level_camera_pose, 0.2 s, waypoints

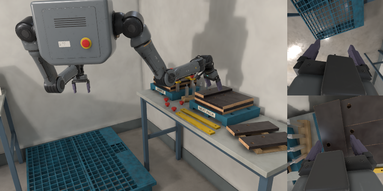R 456 488 1483, 37 91 20, 44 1 -90, 94. L -486 524 1625, 0 100 0, 100 0 -6, 94. Base. Camera 1501, -2 34 94, 100 5 0
R614622621537591520544501410094 L379631656500600500600500494094 B500500500

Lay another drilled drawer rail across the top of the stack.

R617617601536591522539506408094
